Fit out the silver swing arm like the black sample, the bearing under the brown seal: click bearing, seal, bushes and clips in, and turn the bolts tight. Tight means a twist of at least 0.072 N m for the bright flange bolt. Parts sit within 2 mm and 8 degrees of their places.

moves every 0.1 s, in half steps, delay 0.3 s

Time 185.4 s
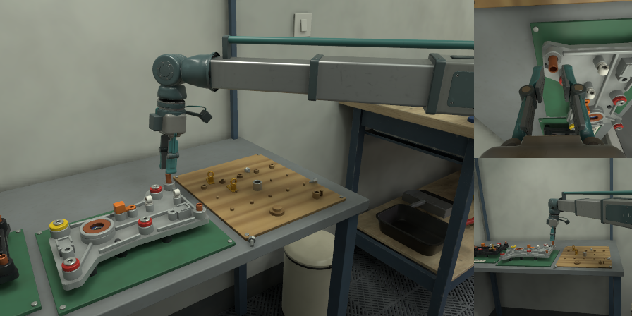C523 R456593460492599494555500417024e485536455

R500526500
R500530500
R500532500
R500538498
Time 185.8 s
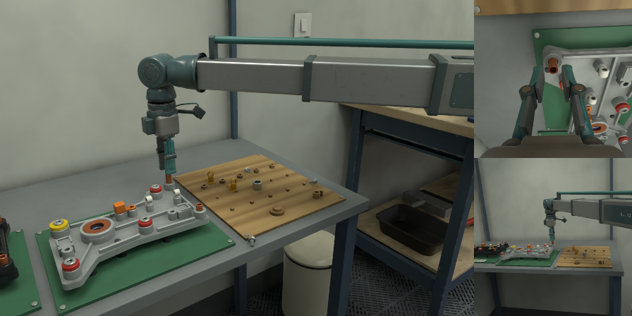C523 R456593460500600499556500417022e480537453

R500540498
R500536498
hold
hold
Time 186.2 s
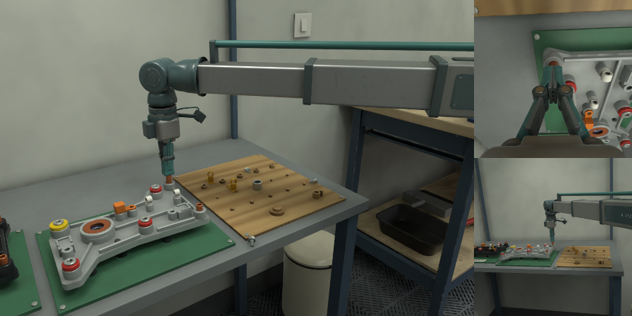C523 R456596460499600500556500417000e480539453

hold
R500528496
R500534496
R500538496
R500540496
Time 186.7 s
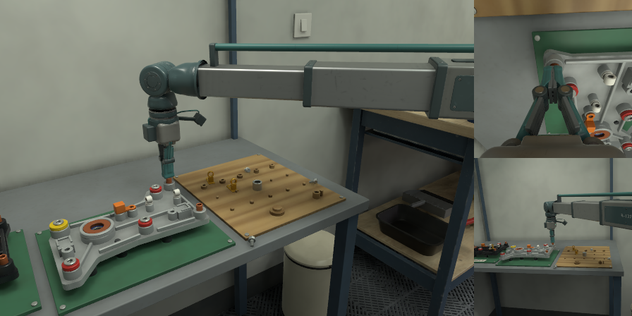C523 R456597460499600500556501417000e480541453

R500542496
R500540496
R500534496
R496506502500500500500
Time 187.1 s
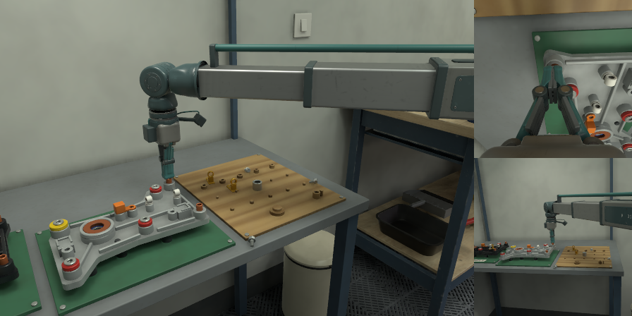C523 R456598460499600500556501417000e480541453

hold
hold
hold
hold
R504496502
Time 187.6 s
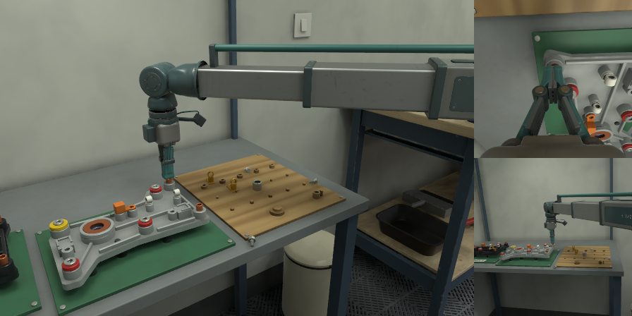C523 R456598460499600500556501417000e480541453

R517486506500500500536
R554486516
R596492525500502500500
R633508533
R654522540500504500500
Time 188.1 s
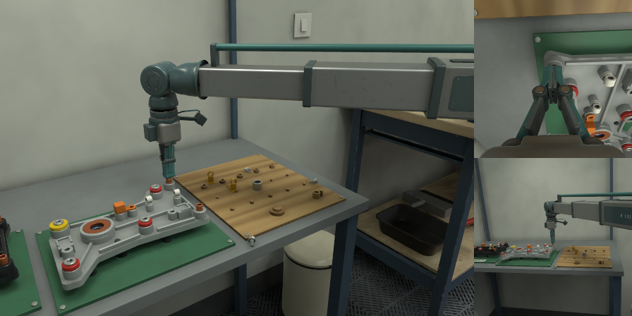C523 R457597461499600500556501417000e481540453

R664530543
R666534543500504498500
R658534542
R645532539
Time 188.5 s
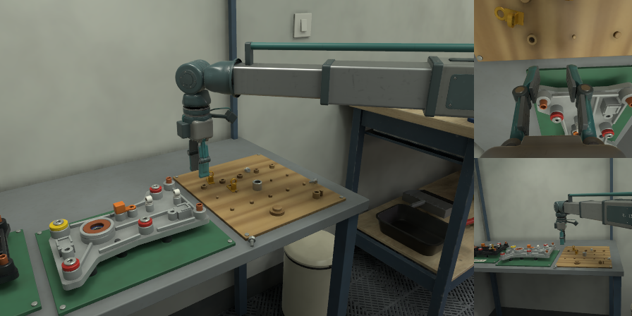C523 R481599467499600500554501416042e506541458

R611524529
R578516519500502498500
R543510511
hold
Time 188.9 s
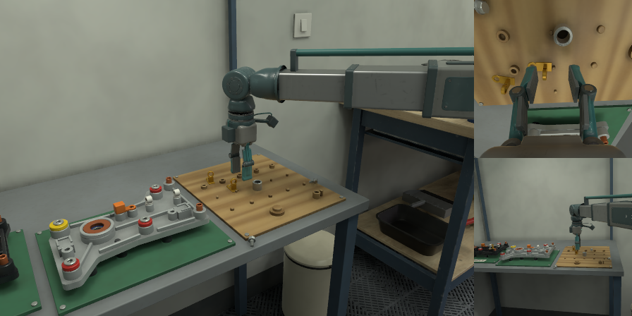C523 R503603473499600500553500415042e524545461

hold
hold
hold
R500506500500494500500
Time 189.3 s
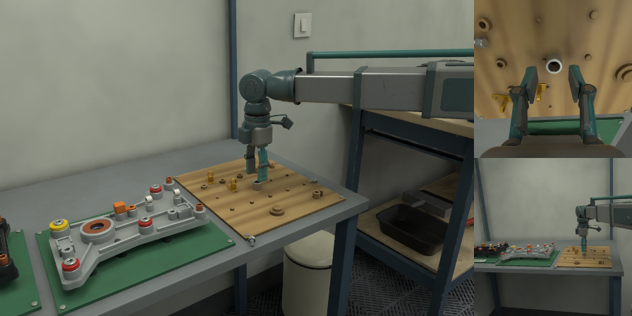C523 R511605474500600500552500415042e533547463

R502514498498488500500
R502524498498488500500
R502530498500490500500
R502526500
R500516500
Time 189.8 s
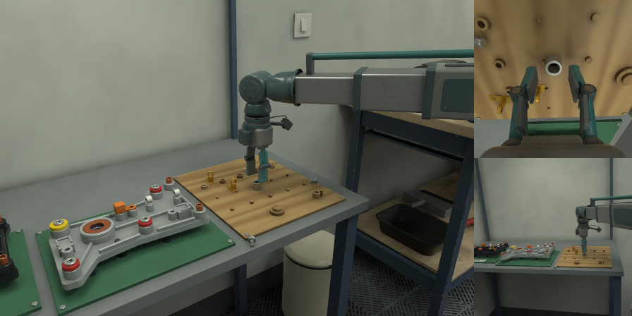C523 R511606474500600500556500417042e533547463

R500508500
hold
R500502500500500500460
R500500500500500500460
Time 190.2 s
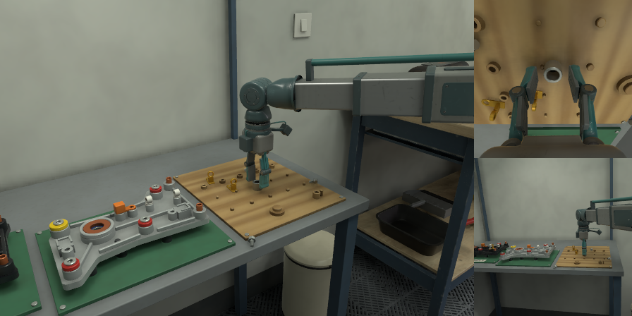C523 R511610474500600500558500419042e534551463

R500500500500500500460
R500500500500500500461
hold
hold
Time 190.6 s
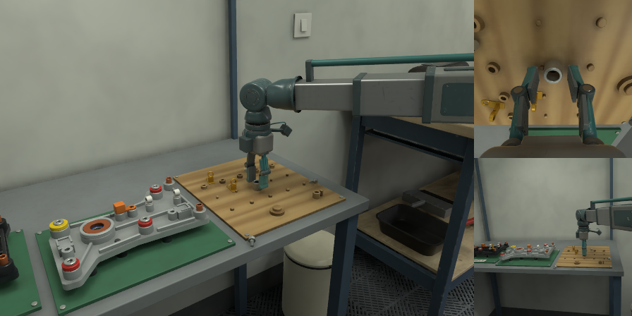C523 R511610474500600500558500419029e534551463

hold
hold
hold
hold
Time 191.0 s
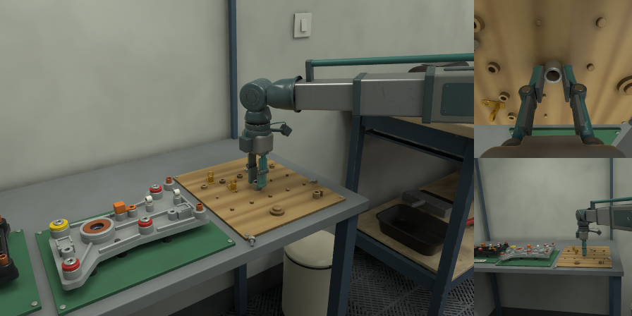C523 R511610474500600500558500419024e534551463

R500486500
R498470500
R493438493
R480412484
R452402460
R422408439
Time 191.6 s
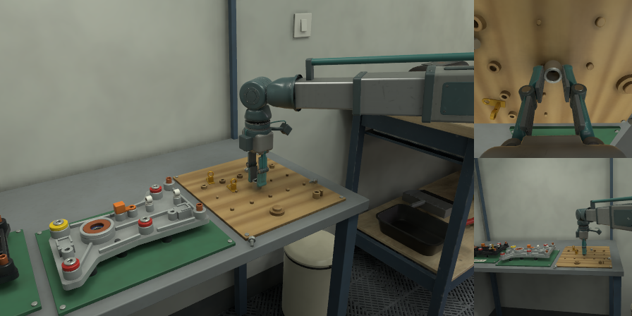C523 R511609474500600500558500419024e534550463

R399434418498502500500
R384458406
R377478399
R373490397500502500500
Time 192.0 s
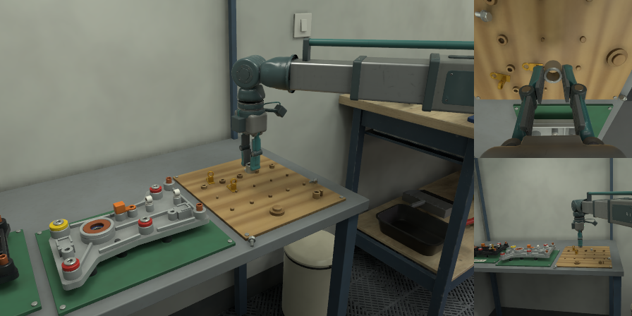C523 R505594469500600500558500419024e528537459

R373494397
R373496397
R373496397
R373496397500502502500
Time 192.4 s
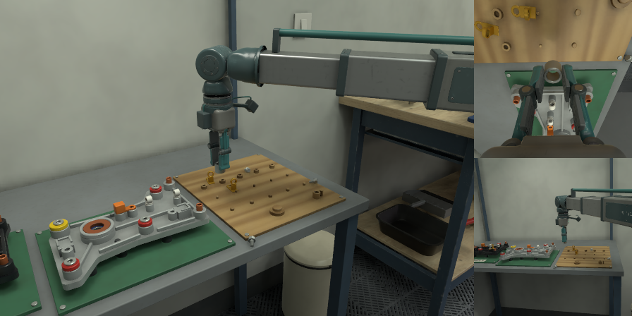C523 R486589454501600500557499418024e509533446

R373496397
R373496397
R373498397
R375502399498502500500
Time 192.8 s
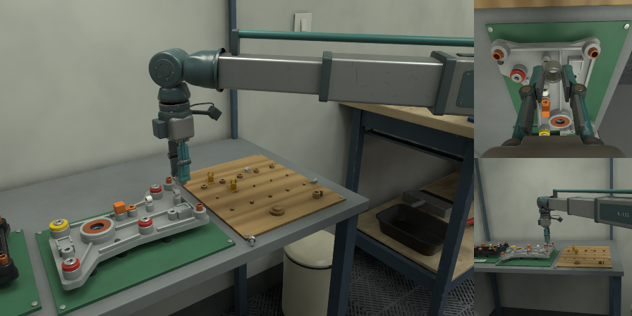C523 R465588437501600500557500418024e489532432

R384514406
R399526418
R428534441
R458536465
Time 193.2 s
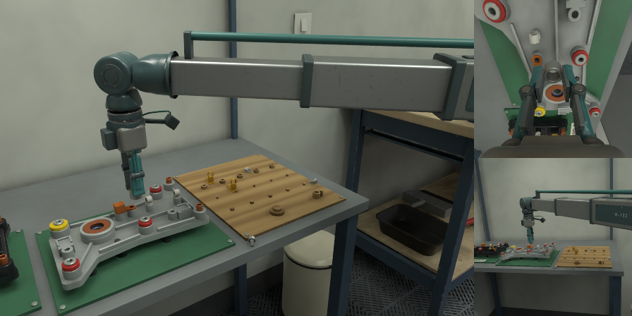C523 R444588421500600500556500417024e468532418

R482526484500500502500
hold
hold
hold
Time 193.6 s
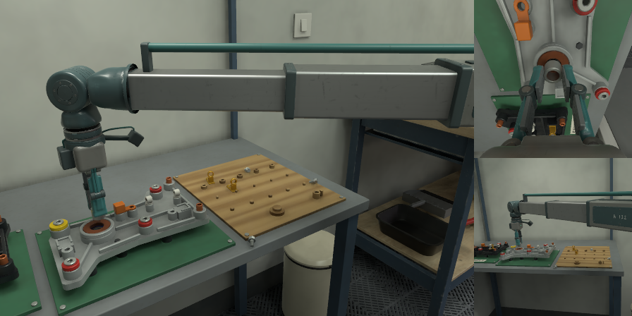C523 R429593409501600500556499417024e454537408

hold
R500508502
R500516502
R500524502
R500524500
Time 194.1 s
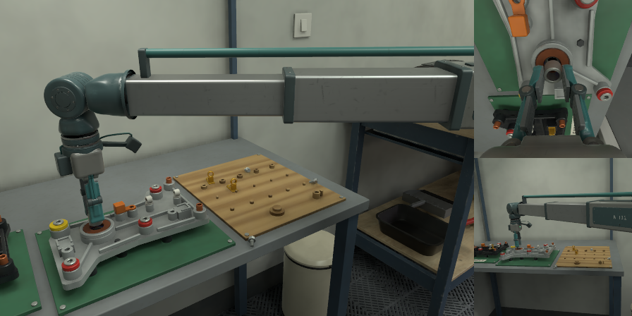C523 R429594409500600500556500417024e454537408

R500516500
R500508500
hold
hold
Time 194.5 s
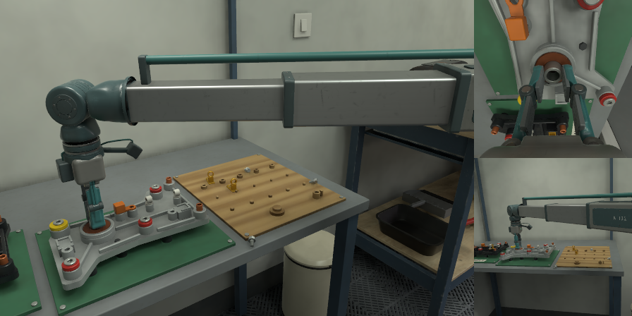C523 R429598409500600500556500417024e454541408

R500502500502500498511
hold
hold
R500502500500500500500
hold
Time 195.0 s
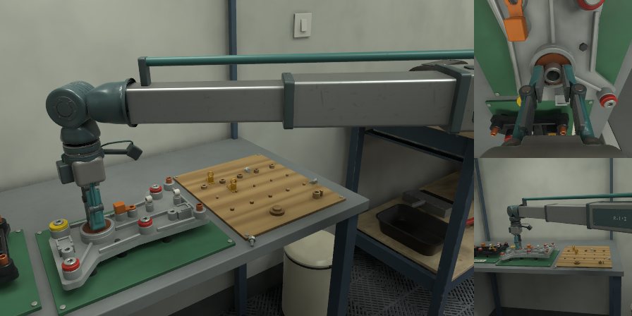C523 R429598409500600500556500417024e454541408

hold
R500492500
R500478500
R513460514
R536444536500502500500
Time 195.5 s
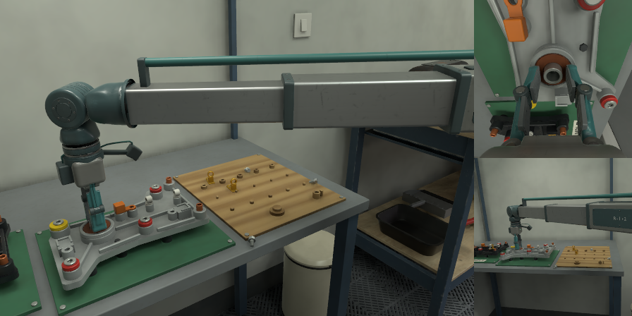C523 R429599409500600500556500417035e454541408

R569448566
R596466592500504500500
R614486610500504500488
R621504619500504500500
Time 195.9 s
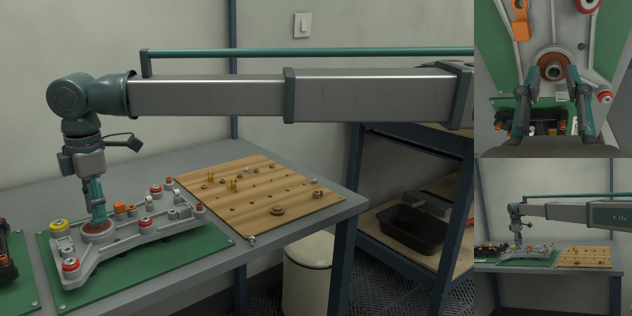C523 R431593411500600500555500417035e455537409

R625512621500504500500
R625514621500504500500
R625514621500504500500
R625514621500504500500
